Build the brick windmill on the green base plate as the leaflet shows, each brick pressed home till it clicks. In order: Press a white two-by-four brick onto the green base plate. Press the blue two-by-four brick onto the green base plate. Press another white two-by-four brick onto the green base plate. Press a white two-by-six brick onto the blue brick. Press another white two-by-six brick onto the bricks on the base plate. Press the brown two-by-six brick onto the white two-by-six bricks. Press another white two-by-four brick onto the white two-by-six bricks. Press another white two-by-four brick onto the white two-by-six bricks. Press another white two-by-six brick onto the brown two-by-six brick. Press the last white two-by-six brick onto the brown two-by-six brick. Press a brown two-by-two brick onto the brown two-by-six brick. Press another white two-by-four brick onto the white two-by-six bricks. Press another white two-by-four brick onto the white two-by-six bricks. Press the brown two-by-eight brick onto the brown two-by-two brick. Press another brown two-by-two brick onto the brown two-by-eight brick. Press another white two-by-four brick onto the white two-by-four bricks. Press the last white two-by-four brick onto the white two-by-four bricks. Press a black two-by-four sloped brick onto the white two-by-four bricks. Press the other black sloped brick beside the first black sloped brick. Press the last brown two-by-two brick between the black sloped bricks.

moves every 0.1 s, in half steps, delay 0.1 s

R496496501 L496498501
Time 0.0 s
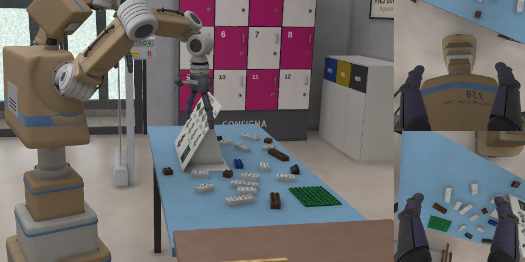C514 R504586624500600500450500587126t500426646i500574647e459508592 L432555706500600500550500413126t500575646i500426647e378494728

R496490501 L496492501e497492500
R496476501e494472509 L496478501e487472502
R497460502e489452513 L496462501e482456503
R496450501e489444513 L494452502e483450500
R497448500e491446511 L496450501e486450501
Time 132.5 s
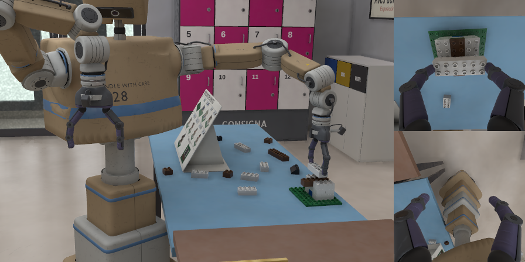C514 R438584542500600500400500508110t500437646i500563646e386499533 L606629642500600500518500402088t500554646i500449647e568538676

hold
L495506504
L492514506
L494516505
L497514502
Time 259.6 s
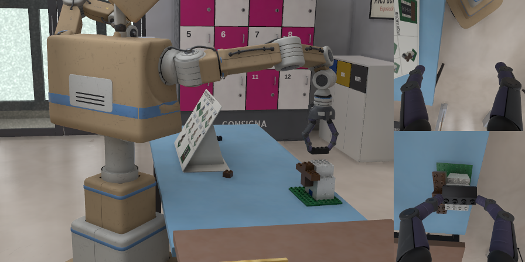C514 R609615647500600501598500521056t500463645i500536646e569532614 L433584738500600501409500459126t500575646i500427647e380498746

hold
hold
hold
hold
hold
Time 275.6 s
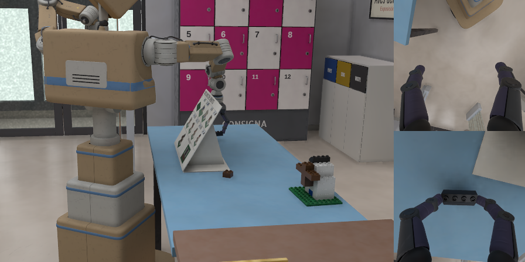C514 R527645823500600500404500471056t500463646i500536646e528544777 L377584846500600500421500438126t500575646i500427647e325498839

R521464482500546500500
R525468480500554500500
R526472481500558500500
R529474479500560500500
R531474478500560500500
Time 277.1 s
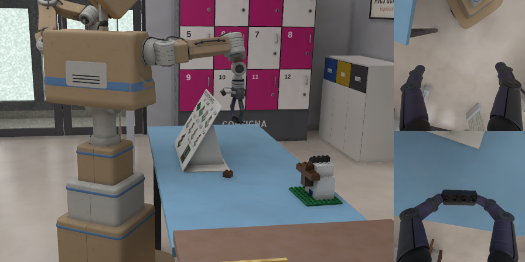C514 R552624807500600500476500597056t500463646i500536646e539535758 L377584845500600500421500438126t500575646i500427647e325498839

R529474479500560500500e503490490
R530476476500560500500e501486492
R530476476500560500500
R529476479500558500500
R527474480500558500500e499488498
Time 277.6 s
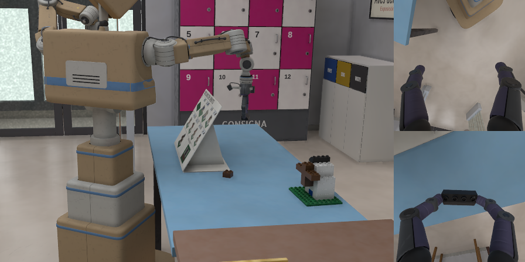C514 R560618801500600500532500595056t500463646i500536646e540533754 L377584845500600500421500438126t500575646i500427647e325498839

R529474479499560498500e499488498
R528476477499558498500e498492501
R528476477500560500500e497488502
R526478481500556500500
R523480484499548498500
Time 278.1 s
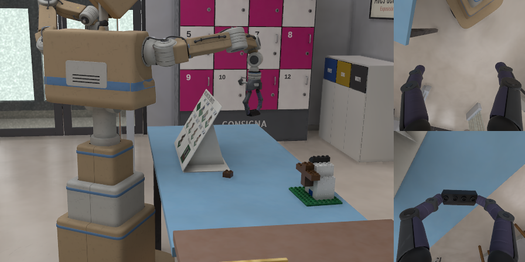C514 R569612796500600500578500563056t500463646i500536646e540530753 L377584845500600500421500438126t500575646i500427647e325498839

R515484487499534498500
R507488490500522500500
R501492494502510499500
R498496497
hold
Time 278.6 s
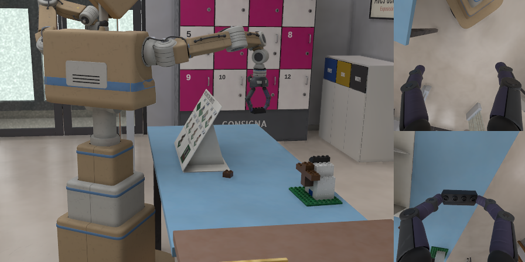C514 R573610794500600500590500543056t500463646i500536646e540530752 L377584846500600500421500438126t500575646i500427647e325498839

hold
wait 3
R493496497
hold
R496496498
hold
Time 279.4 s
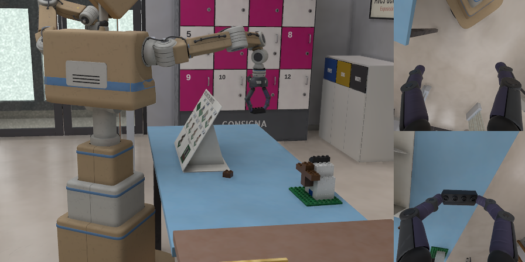C514 R572610793500600500590500543056t500463646i500536646e540530752 L377584845500600500421500438126t500575646i500427647e325498839

hold
B498498499
B493493497
B488488495
B483483493
B478478490
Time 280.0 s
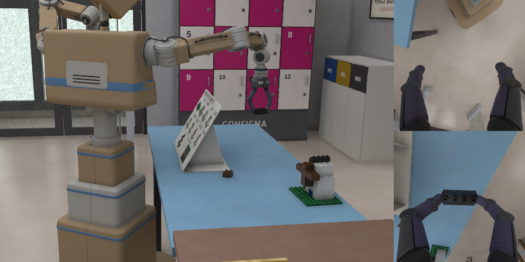C514 R575610787501600500591499542056t500463646i500536646e542530747 L380584841500600500421500439126t500575646i500427647e327498836

B474474488
B470470487
B466466485
B463463484
B460461483
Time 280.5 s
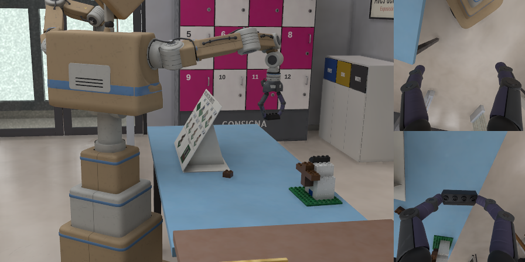C514 R585610758500600500593499538056t500463646i500536646e549530721 L393584821500600500418500443126t500575646i500427647e339498820

B458459481
B457458481
B456456481
B456456481
B456457481
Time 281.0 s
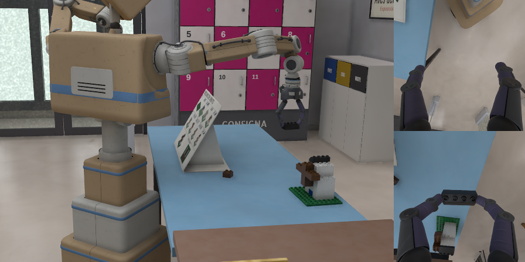C514 R597610714500600500595499531056t500463646i500536646e559530681 L410584791500600500414500449126t500575646i500427647e356498795

B456457481
B458459481
B461462483
B463463484
B467466485
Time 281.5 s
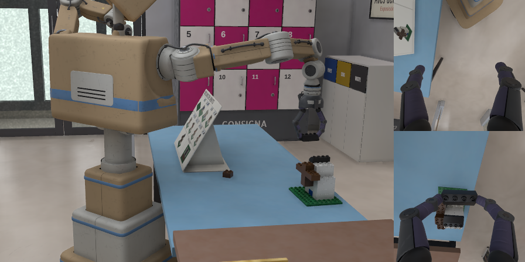C514 R606610669500600500597499524056t500463646i500536646e566530635 L426584759500600501410500456126t500575646i500427647e373498764

B470470486
B474475489
B478479491
B484483493
B489488495
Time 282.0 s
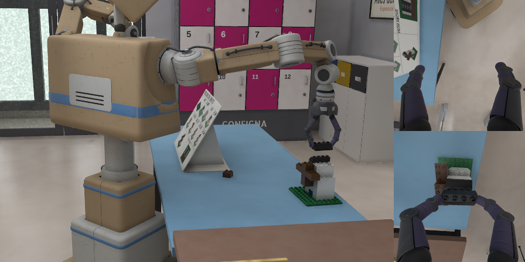C514 R610610643501600500598499520056t500463646i500536646e568530611 L433584741500600501409500459126t500575646i500427647e380498748

B494494497
hold
hold
hold
hold
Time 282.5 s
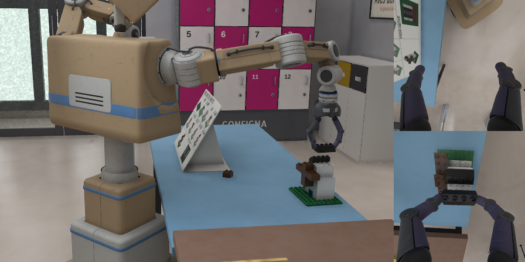C514 R610610641500600500598499520056t500463646i500536646e568530608 L434584739500600500408500460126t500575646i500427647e381498746

hold
hold
hold
R496514501
R497530502
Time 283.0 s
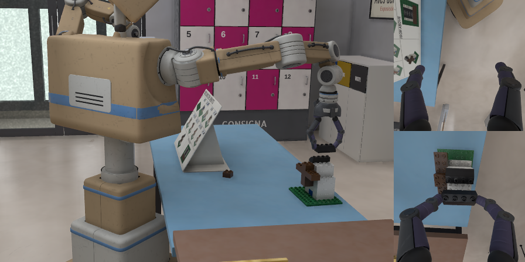C514 R610610640501600500598499520056t500463646i500536646e568530608 L434584739500600501408500460126t500575646i500427647e381498746

R497536500
R496530501
R496520501
R495512504
R497506502
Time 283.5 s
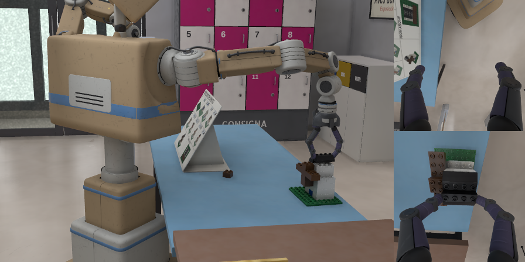C514 R610619641500600500598500519056t500463646i500536646e569534609 L434584739500600501408500460126t500575646i500427647e381498746

hold
hold
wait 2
R494498499
hold
R496500501
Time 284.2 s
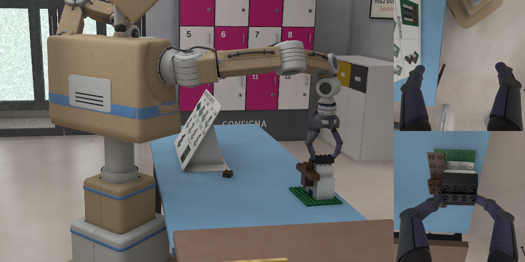C514 R610620641500600500598500520056t500463646i500536646e569535609 L434584739500600500408500460126t500575646i500427647e381498746

R496502501
R496506501
R497508500
R496512498
R496518498
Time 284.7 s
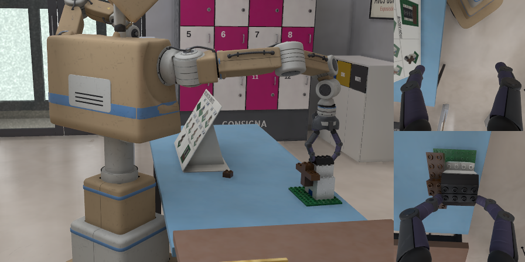C514 R610621641501600500598499519056t500463645i500536646e569536609 L434584739500600501408500460126t500575646i500427647e381498746

R496522498
R497524500
R497526500498500501500
R499522498
R499512498
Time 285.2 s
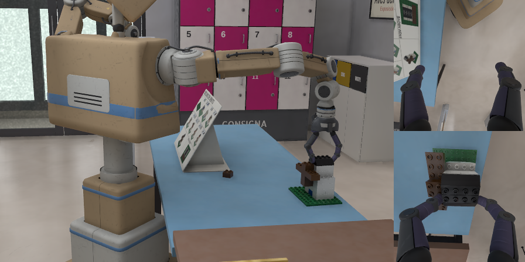C514 R610623641501600500598499519056t500464645i500537645e569537610 L433584739500600500408500460126t500575646i500427647e382498746

R499502498
R499502498500500500500
hold
hold
hold
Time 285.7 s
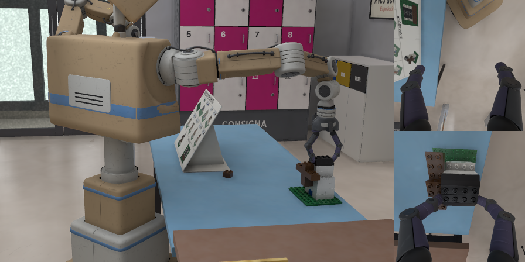C514 R610622641501600500598499519056t500464645i500537646e569536610 L434584739500600500408500460126t500575646i500427647e382498746

R497500500t500527493i500459487
R497496500t500509499i500485498
R497494500t500499500i500501500
R497492500t500497500i500503500
R496488498t500496500i500505500
R496486498t500491500i500509500
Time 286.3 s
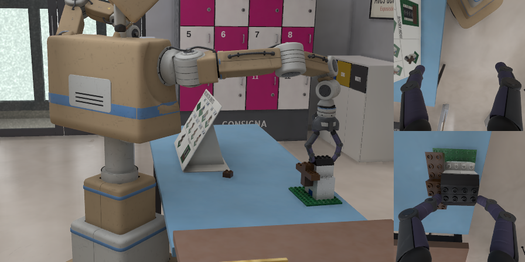C514 R610622641501600500598500519062t500460645i500539646e569536609 L434584739500600501408500460126t500575646i500427647e381498746

R494488499i500507500
R493488500501498502500t500495500
R483472507501490502500i500501501
R469458518500482500500t500500501
R452468530499468498500
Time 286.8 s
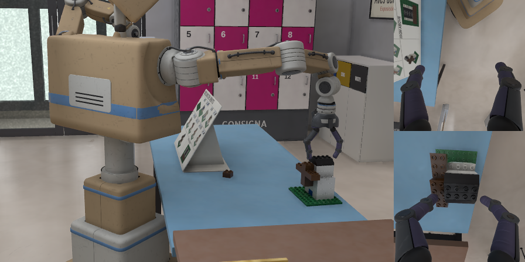C514 R609618642500600501597500522077t500453645i500547646e569534608 L434584739500600501408500460126t500575646i500427647e381498746

R438488537500454500500e497484507
R433502541498446501500
R433510541500442500500
R435514543501440502500
R435512543501442502500
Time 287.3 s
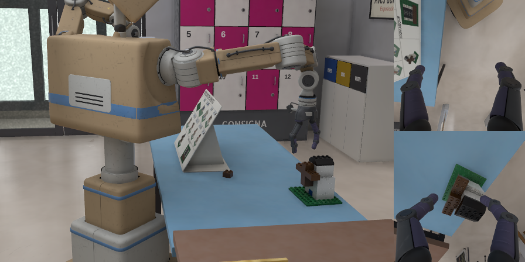C514 R592616653501600500576499565077t500453646i500546647e569531608 L434584739500600500408500460126t500575646i500427647e381498746

R433512541501442502500
R435512540500442500500
R436512541500442500500
R435512543500442500500e493494542
R435514543501442502500e489494550
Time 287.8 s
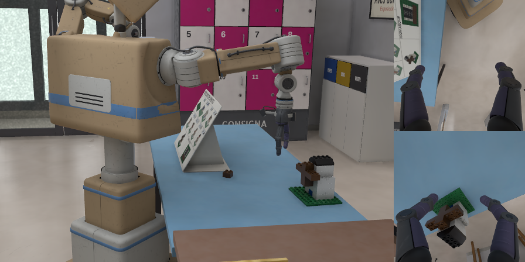C514 R575621665501600500531500595077t500453646i500546647e568531617 L434584739500600501408500460126t500575646i500427647e381498746

R435512540500442503500
R435514540500442500500
R435516540500442500500
R437518539501442502500
R438522537501442502500
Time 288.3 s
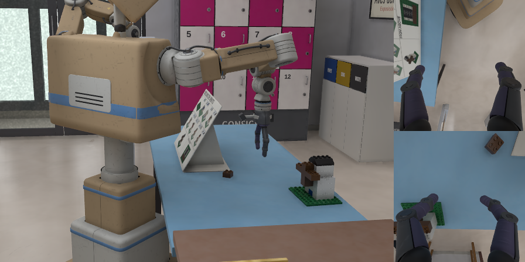C514 R558625676500600500477501597077t500453646i500546647e564531630 L434584739500600501408500460126t500575646i500427647e381498746

R438526537500440500500
R440528536500442500500
R440530536500442500500e469512560
R442530532501444502500e469512552
R445528530503446500500e466514549
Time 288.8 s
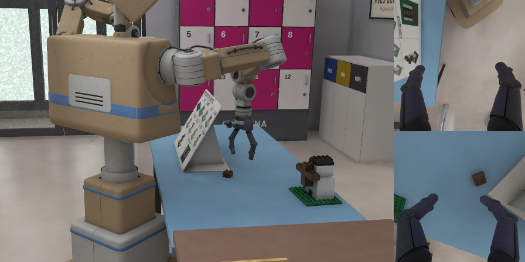C514 R544633686500600499433501574077t500453646i500546647e558534643 L434584739500600500408500460126t500575646i500427647e381498746

R454524526502454499500
R467518519500466500500
R477514509500478500500
R488504504
hold
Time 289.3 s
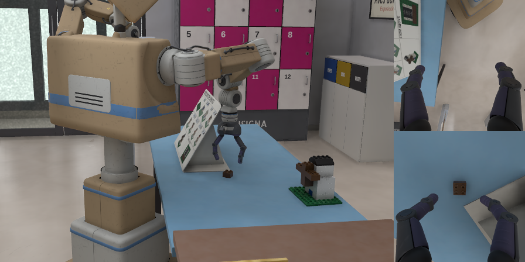C514 R533639693500600499410501543077t500453646i500546647e551537653 L434584739500600500408500460126t500575646i500427647e381498746

hold
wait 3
R502498496
R504498495
hold
hold
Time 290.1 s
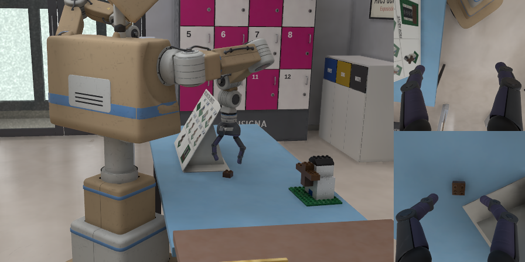C514 R533640693500600500410500543077t500453646i500546647e551537653 L434584739500600500408500460126t500575646i500427647e381498746

hold
R502522499501500502500t500510500i500490500
R502546499t500511500i500489500
R502550499t500510500i500489500
R500540497t500501499i500498499
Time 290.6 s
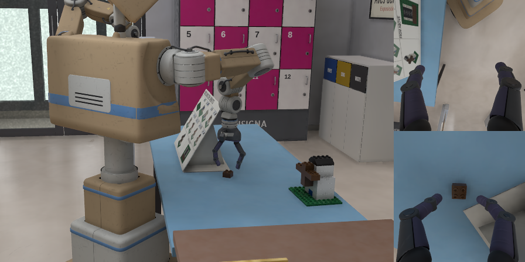C514 R533647693499600500410500543058t500463646i500537647e551543654 L434584739500600500408500460126t500575646i500427647e381498746

R499528498t500510498i500485497
R499512498t500505500i500495500
R498502497
Rt500509499i500487498
R499498498t500501500i500501500
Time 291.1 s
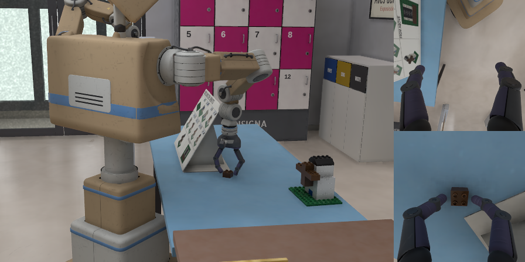C514 R533652693500600500410500543041t500470646i500528646e550546654 L434584739500600500408500460126t500575646i500427647e381498746

Rt500499500
hold
Rt500504501i500496501
Rt500504500i500496500
Rt500505500i500495500
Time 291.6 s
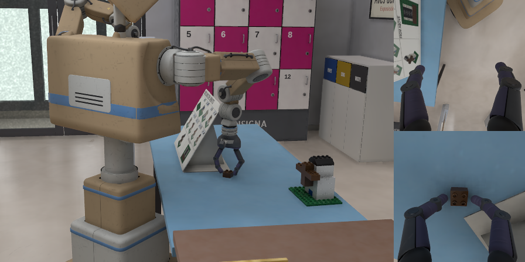C514 R533652693500600500410500543036t500473646i500526647e550546654 L434584739500600500408500460126t500575646i500427647e381498746

Rt500505500i500495500
Rt500505500i500495500
Rt500505500i500495500
Rt500506498i500492497
Rt500518493i500473489
Rt500529485i500458476
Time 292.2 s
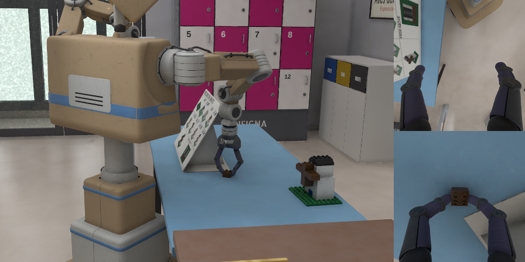C514 R533652693500600500410500543027t500478646i500522646e550546654 L434584739500600500408500460126t500575646i500427647e381498746

Rt500532483i500455472
R500494497t500532483i500455472
R500478497
R505456494i500454472
R526434481499506498500
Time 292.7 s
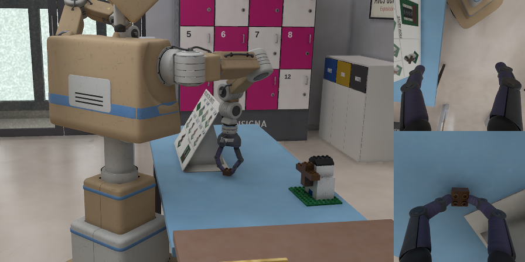C514 R534647692500600500410500543024t500480645i500521646e552543653 L434584739500600500408500460126t500575646i500427647e381498746

R550422466499516498500e534440455
R575428450500526500500e540444436
R591442441498536501500
R600446437498542501500
R600448437500546500500
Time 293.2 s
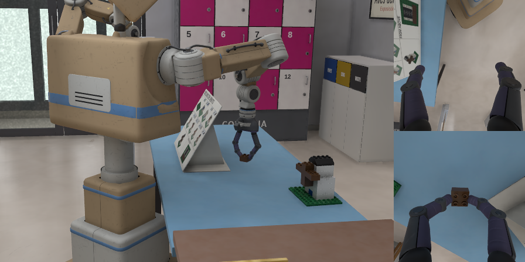C514 R554630680500600500424500565024t500480645i500521646e562531634 L434584739500600500408500460126t500575646i500427647e381498746

R597450437500546500500
R596450438499546498500
R596448438499546498500
R596448438499544498500e503478453
R591452441499542498500
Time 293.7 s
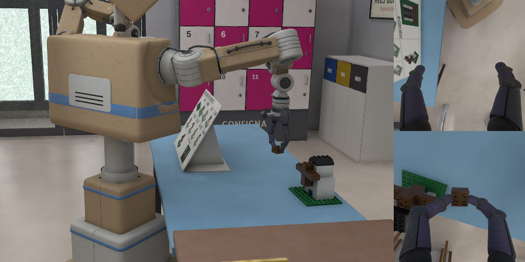C514 R581617662500600501459499591024t500480645i500521646e567526614 L434584739500600500408500460126t500575646i500427647e381498746

R576458452499536498500
R557468463499528498500
R535478477499518498500
R515488489499508498500
R502494496
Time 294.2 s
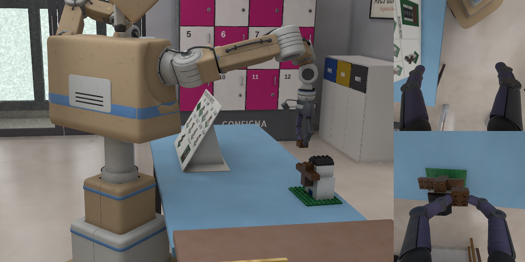C514 R595610654500600501480499598024t500480645i500521646e567524610 L434584739500600501408500460126t500575646i500427647e381498746

hold
hold
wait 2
R494496502
hold
R494496499
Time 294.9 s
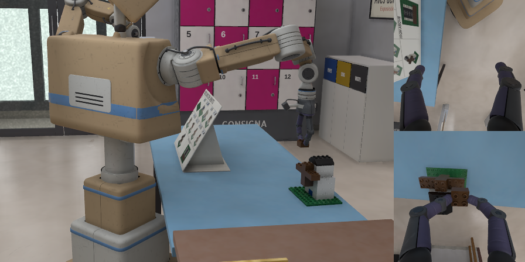C514 R595610654500600500480500598024t500480645i500521646e567524610 L434584739500600500408500460126t500575646i500427647e381498746

hold
hold
hold
B497497500
B490490500
B482481500
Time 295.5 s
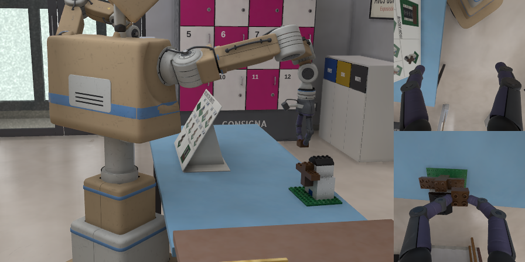C514 R595610654500600500480500598024t500480645i500521646e567524610 L434584739500600500408500460126t500575646i500427647e381498745

R499498491 B479478500
B483483500
B491491500
hold
hold
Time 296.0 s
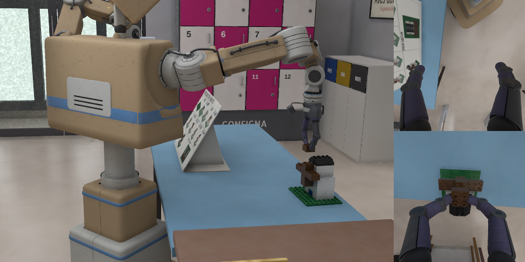C514 R597610640500600501480499598024t500480645i500521646e569524598 L436583725500600501408500460126t500575646i500427647e383498734

hold
hold
hold
hold
hold
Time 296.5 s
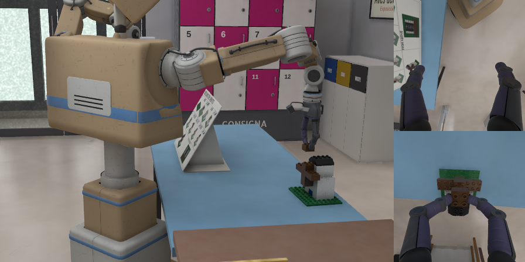C514 R597610641500600500480500598024t500480645i500521646e569524598 L436584726500600501408500460126t500575646i500427647e383498734

hold
hold
R498514497503500500500
R496532495504500502500
R498536497
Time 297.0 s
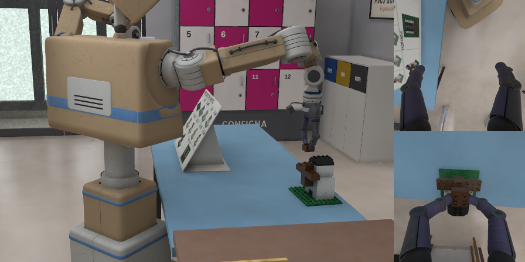C514 R597611642500600501480499598024t500480645i500521646e569525597 L436584727500600500408500460126t500575646i500427647e383498734

R499530498
R500520500
R500512500
R499504498
R497500500
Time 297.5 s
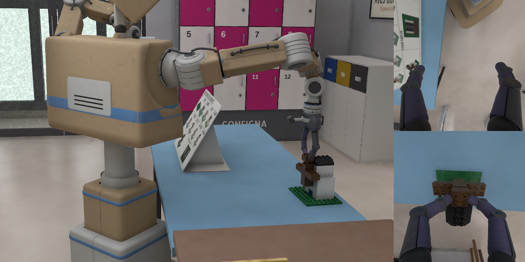C514 R597620642499600502480498598024t500480645i500521646e570529598 L436584727500600500408500460126t500575646i500427647e383498734

R497498500
hold
hold
R499496498
R500498500502502499500
R500500500
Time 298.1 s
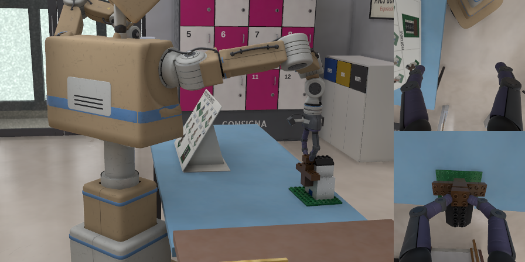C514 R598620642499600502480498598024t500480645i500521646e570529598 L436584727500600500408500460126t500575646i500427647e383498734

R497502500e502514506
R497504500
R496508498
R497512500
R497518500
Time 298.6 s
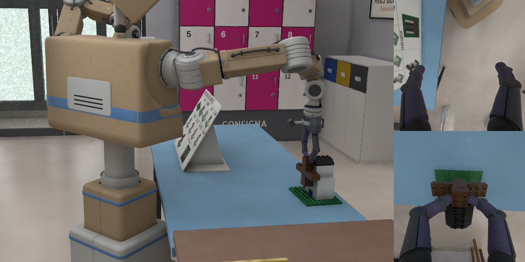C514 R598622642500600503481497598024t500480645i500521646e571532597 L436584727500600500408500460126t500575646i500427647e384498734

R497520500
R499524498
R499524498
hold
R498512497i500456474
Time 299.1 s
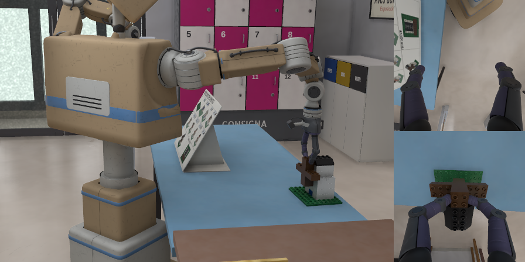C514 R598623642500600503481497598024t500479645i500520645e571533598 L435584727500600500408500460126t500575646i500427647e384498734

R498502497
R498500497
hold
hold
hold
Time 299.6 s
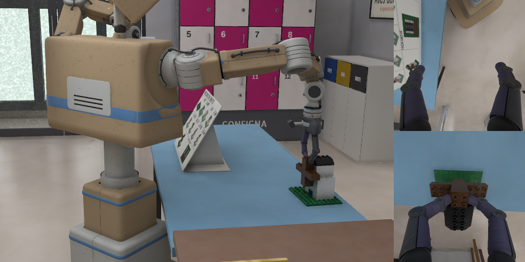C514 R598622642500600503481497598024t500479645i500520645e571532598 L436584727500600500408500460126t500575646i500427647e384498734

R498498497t500525489i500465483
R498496497t500509497i500487496
R498494497t500499500i500501500
R499490498t500497500i500502500
R497488500t500495500i500504500
R497486500t500492500i500507500
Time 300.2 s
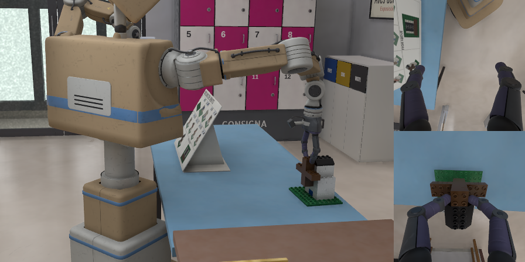C514 R598621642500600502481497598030t500476645i500523646e571532597 L436584727500600501408500460126t500575646i500427647e383498734

R494482499497500500500t500493501i500507501
R488474501494500499500t500496501
R470452507
R447430512
R421430513e489452488
